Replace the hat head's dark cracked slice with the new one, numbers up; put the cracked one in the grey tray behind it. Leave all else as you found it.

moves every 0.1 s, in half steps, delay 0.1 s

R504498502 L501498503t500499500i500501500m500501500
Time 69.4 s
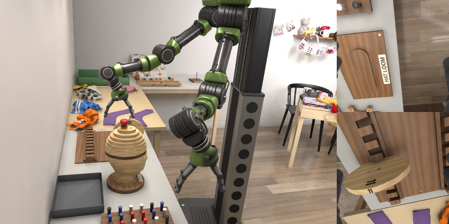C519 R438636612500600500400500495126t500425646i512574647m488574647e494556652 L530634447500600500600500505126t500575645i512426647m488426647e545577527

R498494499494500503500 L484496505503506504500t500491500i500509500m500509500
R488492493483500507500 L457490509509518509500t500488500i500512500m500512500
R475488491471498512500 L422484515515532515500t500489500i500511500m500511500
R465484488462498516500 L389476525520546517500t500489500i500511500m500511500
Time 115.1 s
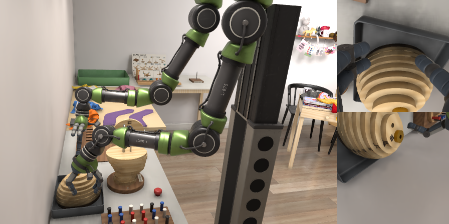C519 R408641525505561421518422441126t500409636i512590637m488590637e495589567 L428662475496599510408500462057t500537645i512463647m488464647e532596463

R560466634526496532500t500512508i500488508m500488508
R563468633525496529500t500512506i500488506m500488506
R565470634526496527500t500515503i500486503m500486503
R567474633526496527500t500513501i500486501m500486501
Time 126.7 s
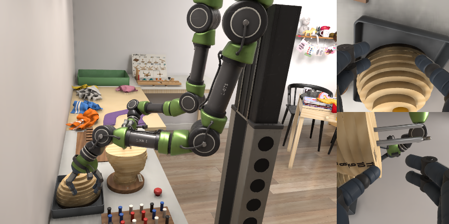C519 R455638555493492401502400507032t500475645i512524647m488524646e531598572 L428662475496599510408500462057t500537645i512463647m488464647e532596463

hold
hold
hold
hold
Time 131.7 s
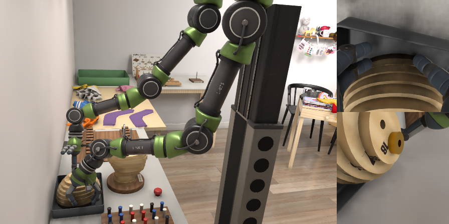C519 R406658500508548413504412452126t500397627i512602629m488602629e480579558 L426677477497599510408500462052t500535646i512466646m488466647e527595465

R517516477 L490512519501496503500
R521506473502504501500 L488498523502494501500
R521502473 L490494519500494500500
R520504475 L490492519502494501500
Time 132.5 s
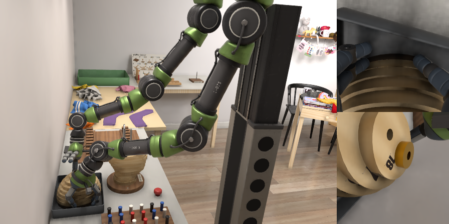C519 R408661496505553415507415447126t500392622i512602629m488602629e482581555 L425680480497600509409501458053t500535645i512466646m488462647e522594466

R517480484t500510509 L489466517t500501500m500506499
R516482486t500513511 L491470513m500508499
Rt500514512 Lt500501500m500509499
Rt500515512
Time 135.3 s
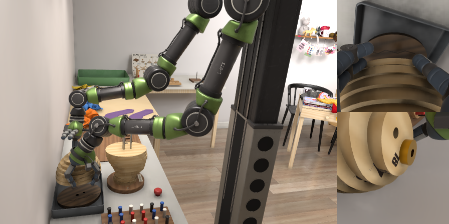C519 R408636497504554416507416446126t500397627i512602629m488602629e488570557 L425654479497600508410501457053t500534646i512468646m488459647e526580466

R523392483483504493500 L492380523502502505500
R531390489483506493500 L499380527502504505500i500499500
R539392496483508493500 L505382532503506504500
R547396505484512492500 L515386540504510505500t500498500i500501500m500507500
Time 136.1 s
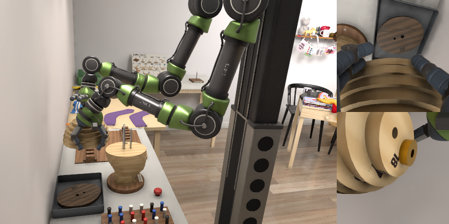C519 R418599505493553416503416446126t500396626i512602629m488602629e504578563 L433617486495600507406498467052t500532645i512469646m488457647e534582465

R584434533483524493500 L550426567506522501500t500500499i500499500m500508499
R590450539483526493500 L558442574504524500500t500501500
R596464542483526493500t500514510 L563456577504526500500i500498500m500507499
R598478545483528493500 L566470580505526503500
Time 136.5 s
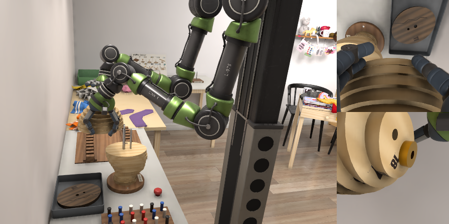C519 R430590515483553417497416446126t500396626i512602629m488602629e514581566 L442608494497600507402498479053t500533645i512468646m488458647e537582465

R598488545482528495500t500515510 L566482580506526501500t500499500i500499500m500507500
R594496541482528495500 L563490577506524501500t500498500i500501500m500508500
R582500532482526495500t500516511 L557496571506522501500
R566504521482522495500 L547500561506518501500m500509499
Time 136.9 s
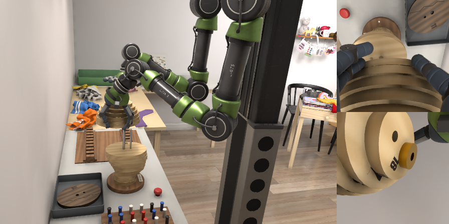C519 R447589528469553421488416448126t500396625i512602629m488602629e539583571 L455607505498600508400498497053t500532645i512468646m488457647e544583463

R549508510481518497500 L534504552506514501500m500509499
R529506497 L519500537
L508496527t500501500i500499500m500508499
hold
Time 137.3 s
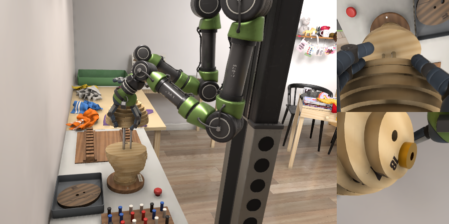C519 R452591532465553423485416449126t500396625i512602629m488602629e547582571 L459608509498600508400498503052t500532645i512468646m488457647e547583462

Lm500507500
Rt500517512 Lt500501500i500499500
R506498476 L500492521t500500499m500507500
R504504475483504498500 L500500521507500499500i500501500m500508499
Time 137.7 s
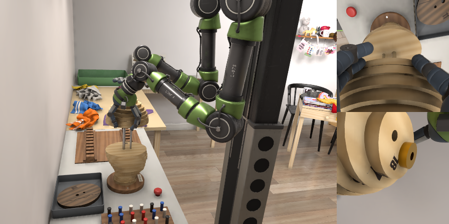C519 R452591532465553423484416449126t500395625i512602629m488602629e548582571 L459609509499600508400498503053t500533645i512468646m488457647e547583462

R501512476484504496500 L499510520t500499500
R501520476 L499516520t500498500i500502500m500509499
R501524476483504498500 L499518520t500497500i500502500m500510499
R503526477 L501518519
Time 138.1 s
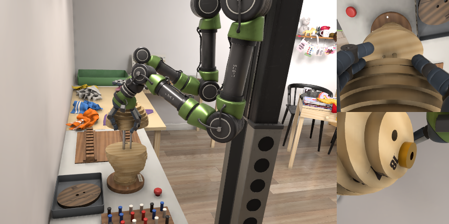C519 R452594532465554424483416448126t500395625i512602629m488602629e548582571 L459612509500600509400499504052t500533645i512469646m488457647e547583462

R506526476 L501520519t500498500m500509500
R506526476 L501520519t500499500i500499500m500508500
R505522478 L501518519t500501500i500498500
R503514477t500518512 Lm500507499
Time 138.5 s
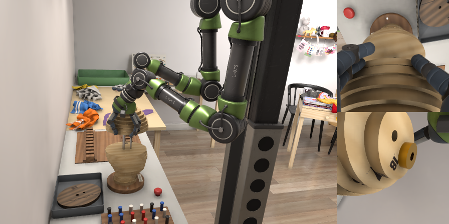C519 R452599532465554424484416448126t500395625i512602629m488602629e550582571 L459617509500600509400499504052t500532645i512469646m488457647e548583461

Li500498500
Lt500498500i500499500m500507499
Lt500497500i500501500m500508500
Li500502500
R505498478 L500494521t500497499m500508499
R505512478 L500508521i500501500m500508499
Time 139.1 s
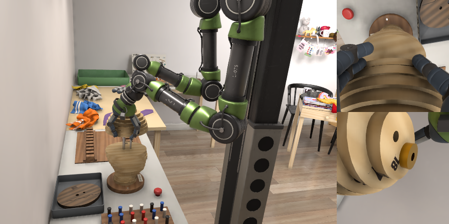C519 R452601532465554424484416448126t500396626i512602629m488602629e551582571 L459619509500600508400499503053t500533645i512469646m488458647e549583461

R505528478 L502524522t500498499
R505540478t500518512 L502534522t500499500i500499500m500508499
R506544476 L500540521
R506546476 L500540521
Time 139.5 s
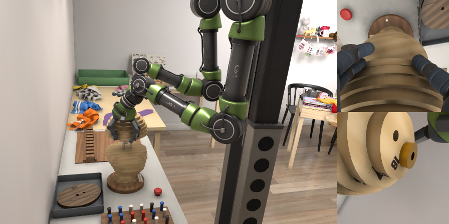C519 R452605532465554424484416448126t500396626i512602629m488602629e552581571 L459623509500600509400499503053t500534645i512469646m488458647e550583460

R506546476 L500540521
R503546477 L500538521
R503542477 L500536521
R503532477 L500526521
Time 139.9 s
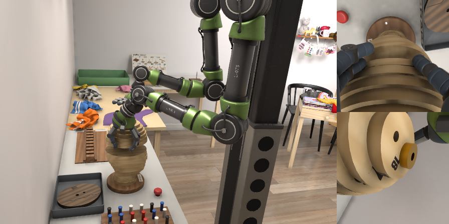C519 R452615532466555424484416447126t500396626i512602629m488602629e554581572 L459633509500600509400499503053t500534645i512468646m488459647e551583460

R505524478 L500518521
R506520476 L500514521
R506518476 L500512521
R506518476 L500512521
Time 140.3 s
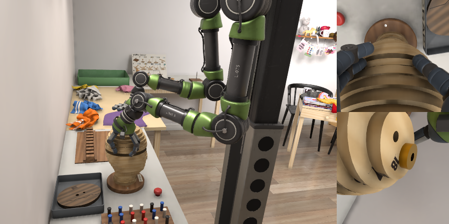C519 R452620532465554424484416448126t500396626i512602629m488602629e555581572 L459638509500600508400499503053t500534645i512468646m488459647e551583460

R505516478t500519513 L500510521
R503510477
L500496521
hold
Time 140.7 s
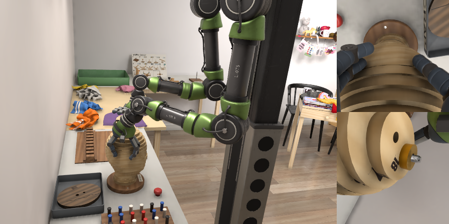C519 R452623532465554424484416448126t500396626i512602629m488602629e555581572 L459641509499600509400499503053t500534645i512468646m488459647e551583460

hold
R504498484 L501496516506502501500m500507500
R504496493481504497500 L502496510505504498500t500499500i500499500m500506500
R504494502 L503498504505504498500t500502500i500497500m500505500
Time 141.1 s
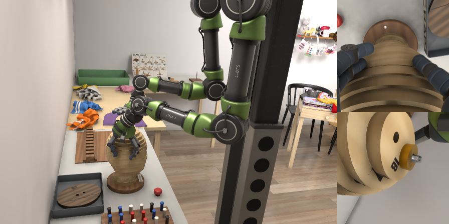C519 R452623532465555424484416448126t500396626i512602629m488602629e555581572 L459641509499600509400499504053t500534645i512468646m488459647e551583459

R502494505482502495500 L503500499503504499500t500503500i500495500
R501492507 L505500496503506499500
R501492507t500514510 L504500493t500503501m500505500
R502494510490502497500t500512508 L504500488501504498500m500505500
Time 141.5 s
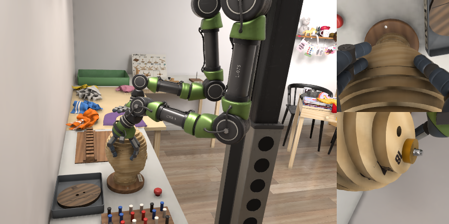C519 R452623535467552421483414451126t500402630i512602629m488602629e554581570 L459641509500599511400500506056t500536645i512465646m488461647e552583459

R501494514t500509507 L504500480
R501492532494500499500t500506504 L510498460500500500500t500501500m500501500
R504488552496498500500t500502502 L520496445497496501500t500499500m500499500
R517484575493490501500t500495496 L552504457496486500500
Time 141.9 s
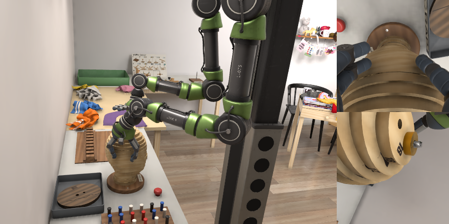C519 R452622538467549420482413454126t500409636i512602629m488602629e553581569 L459641505501599511400500507057t500538646i512464646m488465647e553583459

R530480588489480503500t500489492 L585514481494476499500
R541478594485474503500t500489492 L607522507492468498500
R547476591484470505500t500492494 L614524520491464500500
R545478578485470503500 L612528523491464500500
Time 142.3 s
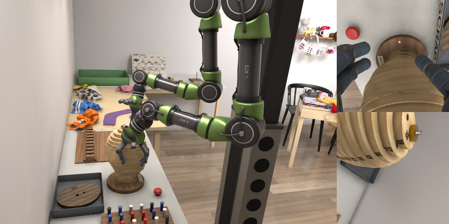C519 R456619552474544414487410458126t500401630i512602629m488602629e550582565 L472643501501600508400501495056t500538646i512464646m488464647e563582452

R537482563486474504500 L605534524491466500500
R523488537t500499499 L592548524492470498500
L574564523494474499500
L548580521
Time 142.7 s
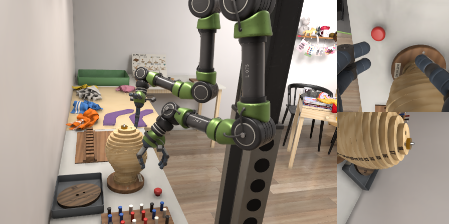C519 R463616564487536408495407464126t500397627i512602629m488602629e543582565 L491650505499600502403500474056t500538646i512464646m488464647e564580444

L525586520498490499500
L509584518
L501572514501498498500
R502500501 L500546509
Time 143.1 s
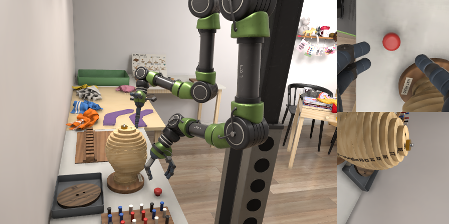C519 R463615565488536407495407464126t500397627i512602629m488602629e543582565 L497665508500600499406499466056t500538646i512464646m488464647e559581446

L501522503
hold
R503498499
hold
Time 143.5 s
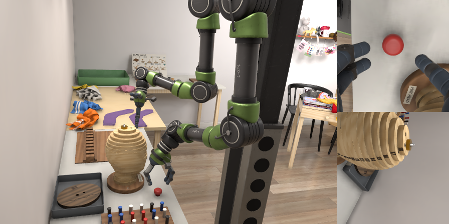C519 R463616565488536407495407464126t500397627i512602629m488602629e543582565 L497671510500600500406500466056t500538646i512464646m488464647e557582449

hold
hold
L500522500t500495500i500505501m500505500
L499546497
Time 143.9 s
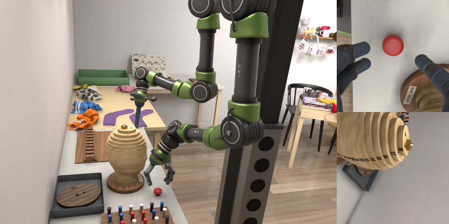C519 R463615565488536408495407464126t500397627i512602629m488602629e543582565 L497672510500600500406500466055t500537646i512464646m488465647e557582449

L499560497i500505500
L501556498t500494498i500504499m500504499
L502536501t500499500i500501500m500501500
hold
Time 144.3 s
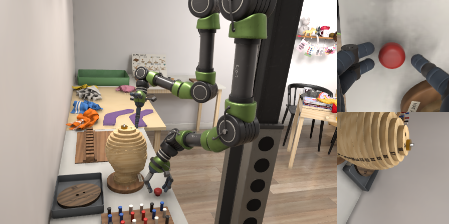C519 R463615565488536408495407464126t500397627i512602629m488602629e543583565 L496681509500600500406500466044t500531645i512469646m488470646e554583453

hold
hold
Lt500495500i500505500m500504500
Lt500487500i500513500m500512500
Lt500487500m500512500
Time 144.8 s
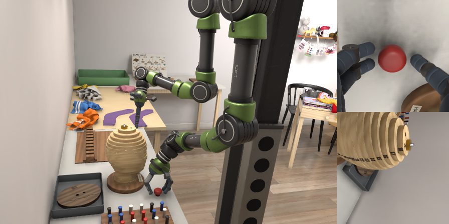C519 R463615565488536408495407464126t500397627i512602629m488602629e543582565 L496682509500600500406500466042t500530646i512471647m488471647e554583453

Lt500497499i500502499m500501499
Lt500492497i500506498m500506498
Lt500482492i500514495m500513495
Lt500474488i500521492m500521493
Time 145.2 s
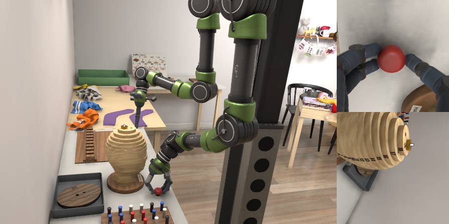C519 R463615565488536407495407464126t500397627i512602629m488602629e543583565 L496682509500600500406500466028t500522645i512477646m488477646e554583453

Lt500475488i500521492
L501498498t500476489i500522492m500521492
L501488498m500522492
L501470498t500477490
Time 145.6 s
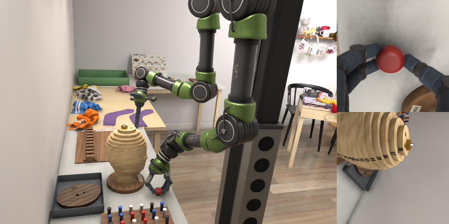C519 R463615565488536408495407464126t500397627i512602629m488602629e543583565 L496682509500600500406500466025t500520644i512478646m488478646e554583453

L502434501500496500500
L502398501500492500500
L503364499500488500500
L501346498500486500500
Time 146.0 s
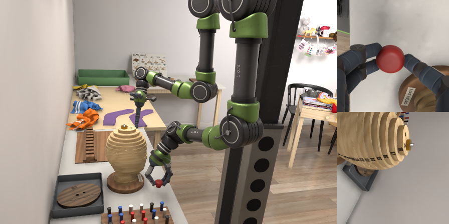C519 R463615565488536407495407464126t500397627i512602629m488602629e543582565 L496665510500600500407500463025t500520644i512478646m488478646e558582448

L501336498500486500500
L503332499500486500500
L502330501498484499500
L496334503498482499500
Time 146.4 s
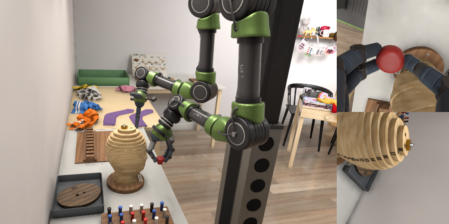C519 R463615565488536407495407464126t500397627i512602629m488602629e543583565 L496636509500600501411500455025t500520644i512478646m488478646e559581445

L473346513498478499500
L441364525498474499500
L404398544498472499500
L374432558500470500500
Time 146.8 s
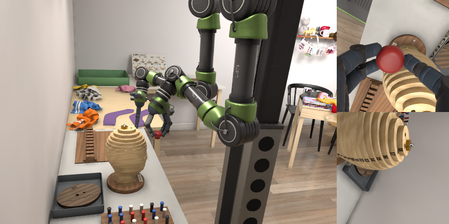C519 R463615565488536408495407464126t500397627i512602629m488602629e543583565 L490613512500600500417500444025t500520644i512478646m488478646e555582453

L358460563500472500500
L359476561500474500500
L382490555499482502500
L411500543499490502500
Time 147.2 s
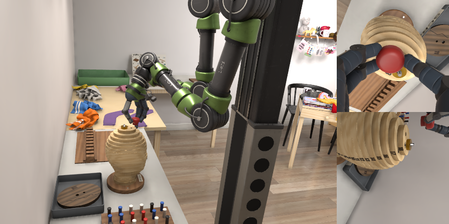C519 R463616565488536408495407464126t500397627i512602629m488602629e543583565 L465606523501600500428501431025t500520644i512478646m488478646e536581475

L452504527
L481502510
hold
hold
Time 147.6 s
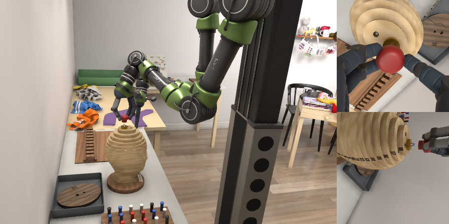C519 R463615565488536407495407464126t500397627i512602629m488602629e543582565 L456607528500600500430500429025t500520644i512478646m488478646e527578483

hold
hold
hold
hold
L504500497
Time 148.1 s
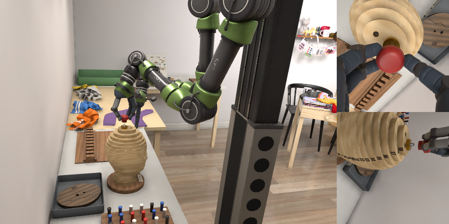C519 R463615565488536407495407464126t500397627i512602629m488602629e543582565 L456607528500600500430500429025t500520644i512478646m488478646e527578483

hold
hold
Lt500478491i500522491
hold
hold
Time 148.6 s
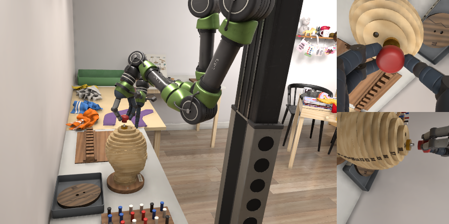C519 R463615565488536407495407464126t500397627i512602629m488602629e543582565 L456607528500600500430500429025t500520644i512478646m488478646e527578483

L501504494506500497500
L500510491511500492500
L500514491511500492500
L501514494
